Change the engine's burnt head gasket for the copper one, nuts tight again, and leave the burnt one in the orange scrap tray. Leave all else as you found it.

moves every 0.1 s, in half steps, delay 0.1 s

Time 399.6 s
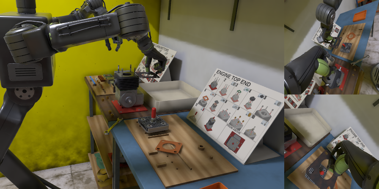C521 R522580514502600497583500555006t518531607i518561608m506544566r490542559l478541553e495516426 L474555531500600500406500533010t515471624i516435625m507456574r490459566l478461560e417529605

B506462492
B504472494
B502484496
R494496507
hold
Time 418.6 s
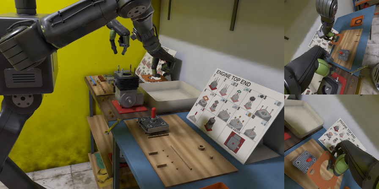C521 R525576495503600496585499553008t517530607i518561608m506545563r490543556l478542551e493499412 L480555518500600499406500535010t515471624i516435625m507456574r490459566l478461560e424528593

B498514503
B497524505
B496533507
B495542509
B493548511
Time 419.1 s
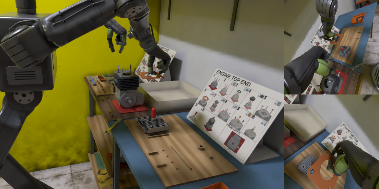C521 R519576511503600497584499555008t517530607i518561608m506545563r490543556l478542551e489499428 L473555533500600500405500533010t515471624i516435625m507456574r490459566l478461560e416528607

B492552512
B492555512
B493556512
B493555513
B493553512
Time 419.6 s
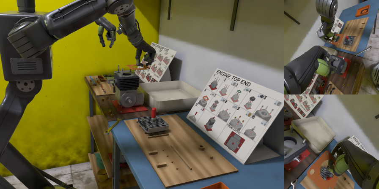C521 R505575545503600497581499558008t517530607i518561608m506545563r490543556l478542551e478499460 L458555565500600499404500528010t515471624i516435625m507456574r490459566l478461560e398528636

B493549511
B494543510
B495536508
B496527506
B498517504
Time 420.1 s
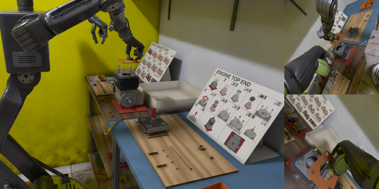C521 R493575570503600496579500561008t517530607i518561608m506545563r490543556l478542551e470499483 L446555588500600499403500525010t515471624i516435625m507456574r490459566l478461560e384528656

R500498494 B499508502
hold
hold
hold
hold
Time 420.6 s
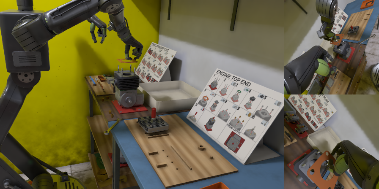C521 R493576571503600497579499561008t517530607i518561608m506545563r490543556l478542551e469499485 L445555589500600500403500524010t515471624i516435625m507456574r490459566l478461560e382528658

hold
hold
hold
hold
R500510504
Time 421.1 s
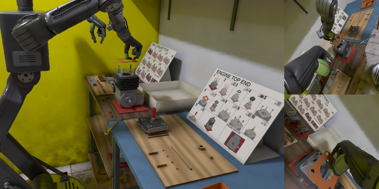C521 R492576572503600497579500561008t517530607i518561608m506545563r490543556l478542551e469499486 L445555590500600499403500524010t515471624i516435625m507456574r490459566l478461560e382528658

R499524515502502501500
R498528518 L498498499
R498524516t499504496
R499512508
hold
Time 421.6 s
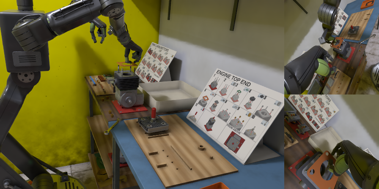C521 R493582576503600497579500561007t517531607i518561608m506545563r490543556l478542551e470503491 L445555590500600499403500524010t515471624i516435625m507456574r490459566l478461560e382528658

hold
hold
R499498497
hold
R496502499
R494508500502502501500
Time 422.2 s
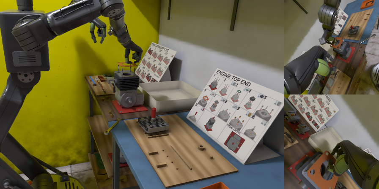C521 R493582576503600497579499561007t517531607i518561608m506545563r490543556l478542551e471503491 L445555590500600499403500524010t515471624i516435625m507456574r490459566l478461560e382528658

R494518500e511526500
R495528496e515536499
R498536495
R499540497
R499532497
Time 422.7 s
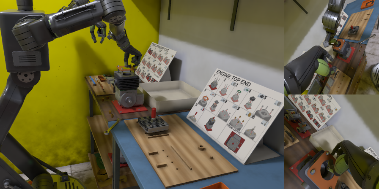C521 R492590576502600498580499560007t517531607i518561608m506545563r490543556l478542551e473511492 L445555590500600499403500524010t515471624i516435625m507456574r490459566l478461560e382528658

R499514497
hold
hold
hold
hold
hold
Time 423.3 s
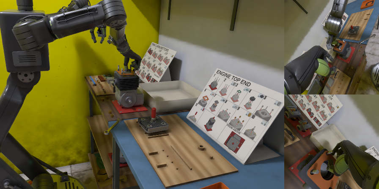C521 R492593576502600498580499560007t517531607i518561608m506545563r490543556l478542551e474512492 L445555590500600499403500524010t515471624i516435625m507456574r490459566l478461560e382528658

R501496496
hold
R499496497
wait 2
R497502497501502498500
R497508497501502496500
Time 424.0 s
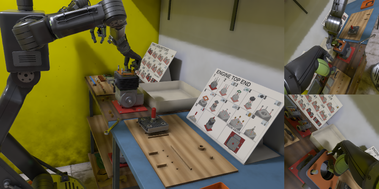C521 R492593576503600498580498560007t517531607i518561608m506545563r490543556l478542551e474512492 L445555590500600499403500524010t515471624i516435625m507456574r490459566l478461560e382528658

R497510497
R499508497
hold
hold
hold
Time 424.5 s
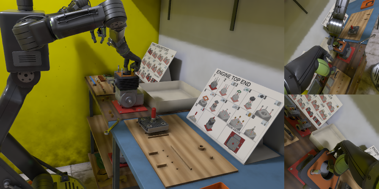C521 R492595576504600499581497559007t517531607i518561608m506545563r490543556l478542551e474514493 L445555590500600499403500524010t515471624i516435625m507456574r490459566l478461560e382528658

R499500497
R501502498499500502500
R501504498
R500506500500498500500
Rt499503497i501494498
R497504497499502502500t499501498i501495498m500500501r500499501l501500501e503512497
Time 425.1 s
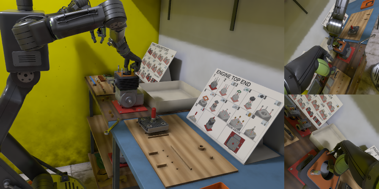C521 R492596577504600499580498560007t517531606i518562608m506545563r490543556l478542551e474514493 L445555590500600500403500524010t515471624i516435625m507456574r490459566l478461560e382528658

R497504497499504502500m500500502r500499502l501499502e506520496
R498504495e506518496
Rm500500503r500499502l501499502e504512495
R498504495500498500500
hold
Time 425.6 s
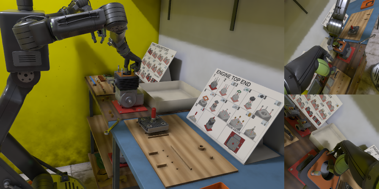C521 R492596577503600499581498559008t517530606i518561608m506544566r490542559l479540553e475517492 L445555590500600499403500524010t515471624i516435625m507456574r490459566l478461560e382528658

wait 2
Rt500501499i501498499
Rt500501500i500499500
Rt500498500i500502500
Rt499495502i499504500
Rt499492501i499508500m500500502r500500502l500500502
R497502497t500492502i499507500m500499504r500498503l500500503
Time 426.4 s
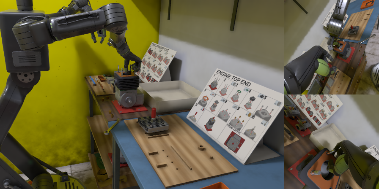C521 R492596577503600499581498559010t517529605i518564608m506544567r490541559l479540553e475517491 L445555590500600499403500524010t515471624i516435625m507456574r490459566l478461560e382528658

Rt500492501i500504500m500499505r500498503l500500503
Rt501498500m500499505r500499503l500500503
Rt500502500
Rt500503500i500499500m500500502r500500502
Rr500500502l500500501
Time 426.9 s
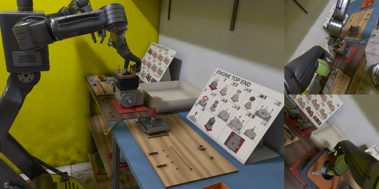C521 R492596576503600498581498559018t517523607i517570608m506543573r490540564l478540558e475517492 L445555590500600499403500524010t515471624i516435625m507456574r490459566l478461560e382528658

hold
Rt500501500r500501502
R499492497l501499501
R499480497
R499462497
R499448497
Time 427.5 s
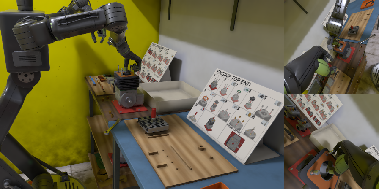C521 R492592576503600499581498559016t517525607i517569607m506543574r490541566l479539560e475515491 L445555590500600499403500524010t515471624i516435625m507456574r490459566l478461560e382528658

R500442494
R503438486e490462481
R508442471
R514450456
R516458451
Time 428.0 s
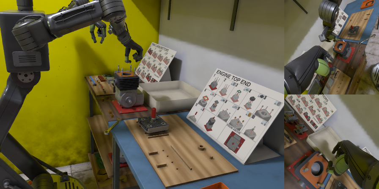C521 R494577571504600499581498559016t517525607i517569607m506543574r490541566l479539560e473507483 L445555590500600499403500524010t515471624i516435625m507456574r490459566l478461560e382528658

R517466455
R512476468
R504488484
hold
hold
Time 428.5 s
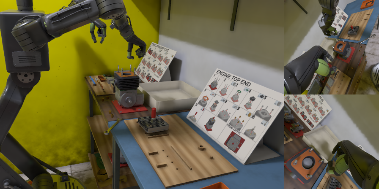C521 R497572564503600499581498559016t517525607i517569607m506543574r490541566l479539560e472505475 L445555590500600500403500524010t515471624i516435625m507456574r490459566l478461560e382528658

hold
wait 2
Rt501498504i499504506m500500504
Rt501488513i500515515m499505523
Rt500475517i501529516m498529544
Rt498468511i506529509m500554544
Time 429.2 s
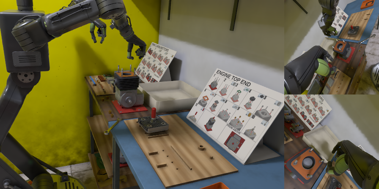C521 R497572564503600499581498559029t518518616i516579619m506544589r490541566l479539560e472505475 L445555590500600500403500524010t515471624i516435625m507456574r490459566l478461560e382528658

Rt499476504i506520502m500552526
Rt498488500i505508500m502537507
Rt499495499i502503500m501516500
hold
R500498494t500509501i501495501m501493500
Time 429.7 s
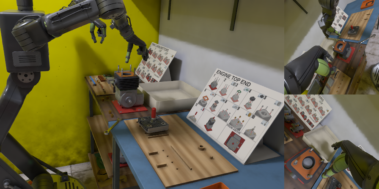C521 R497572564503600499581498559096t515489623i523606624m506605625r490541566l479539560e472505475 L445555590500600499403500524010t515471624i516435625m507456574r490459566l478461560e382528658

R509502469500494500500t500516501i501486501m500488500
R520504441502486501500t500515501i500486501m500488500e497510437
R531506416502480501500t499512500i500489500m500488500e492516412
R537508399502478501500t500513500i500489500m500488500e486526399
R537510392502476501500t500514500i500489500m500488500e479532396
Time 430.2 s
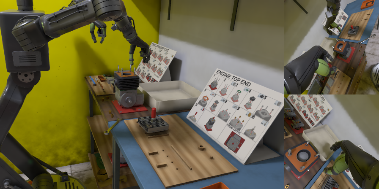C521 R503574551503600500573498568068t515507624i524589626m506589625r490541566l479539560e470509457 L445555590500600499403500524010t515471624i516435625m507456574r490459566l478461560e382528658

R537510394502474501500t500506500i500489500m500488500
R539508395502476501500t500503500i500495500m500495500
R541508396501476503500t500502500i500495500m500495500
R540512397499474502500m500497500
R537522401500476500500t500503499m500497499r500500499
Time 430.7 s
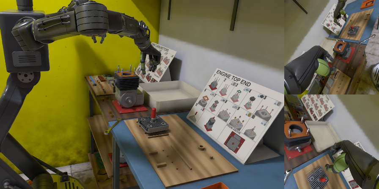C521 R514576522502600503556497583044t515517625i524576626m506576625r490541566l479539560e462520433 L445555590500600500403500524010t515471624i516435625m507456574r490459566l478461560e382528658

R531548416500480500500t501518496i499490498m500491497r500500497l500500498e481538465
R523574436500484500500t500507499i500495499m500496499r500500499l500500499e495538485
R513592464500490500500t500497501i500501500m500502501r500500501l500500501e501536496
R503598486
R498584499499498497500r500500501
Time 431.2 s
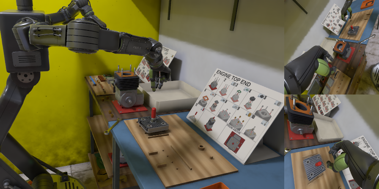C521 R521595505501600504544496590034t515524624i524572625m506572625r490540566l479539559e461531429 L445555590500600500403500524010t515471624i516435625m507456574r490459566l478461560e382529658

R497562501
R496530500
R497506501
hold
hold
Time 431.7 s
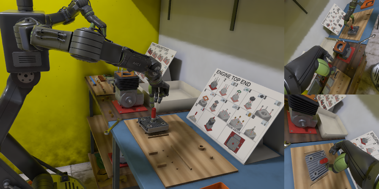C521 R521607505502600504543496590040t515520624i524574625m506574625r490540566l479539560e462534430 L445555590500600500403500524010t515471624i516435625m507456574r490459566l478461560e382529658

hold
hold
R497498503
hold
R495496502
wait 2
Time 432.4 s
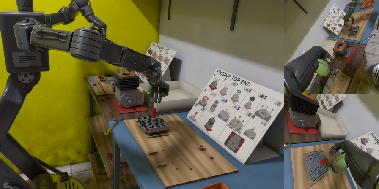C521 R521606505502600504543496590040t515520624i524574625m506574625r490540566l479539560e462534430 L445555590500600500403500524010t515471624i516435625m507456574r490459566l478461560e382529658

hold
R495518496499500502500
R490538492499502502500
R491548495
R496552499e512516515
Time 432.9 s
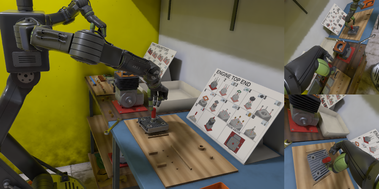C521 R520614504501600503544497590040t515520624i524574625m506574625r490540566l479539560e462537431 L445555590500600500403500524010t515471624i516435625m507456574r490459566l478461560e382529658

R497554501
R497552501
R497540501
R498526499
R498512499
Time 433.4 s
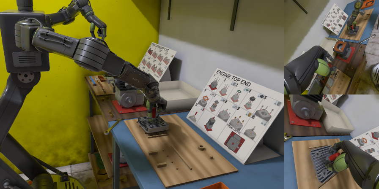C521 R520626504501600503544497590040t515520624i524574625m506574625r490540566l479539560e464543434 L445555590500600500403500524010t515471624i516435625m507456574r490459566l478461560e382529658

hold
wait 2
Rt500506500i500495500m500495500
hold
Rt500506500i500495500m500495500
Rt500505500i500495500m500495500
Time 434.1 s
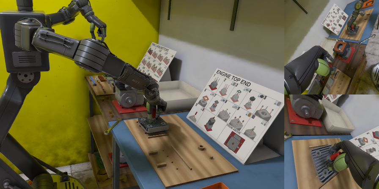C521 R520627504501600503544497590031t515524625i524569625m506570625r490540566l479539560e464543434 L445555590500600500403500524010t515471624i516435625m507456574r490459566l478461560e382529658

Rt500505500i500495500m500495500
Rt500505500i500495500m500495500
Rt500505500i500495500m500495500
Rt500505500i500495500m500495500
Rt500505500i500495500m500500499
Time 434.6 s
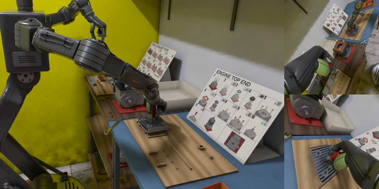C521 R520627504501600503544497590018t515530625i524562625m506564626r490540566l479539560e464543434 L445555590500600500403500524010t515471624i516435625m507456574r490459566l478461560e382529658

Rt500502499i500499499m500499499
Rt500510497i499496499m500495498r500500498l500500499
Rt502518494i499493497m500490497r500500497l501500497
Rt501516495m500491497
Ri499493498m499491497r500500497l501501497
Rr500500497l501500497
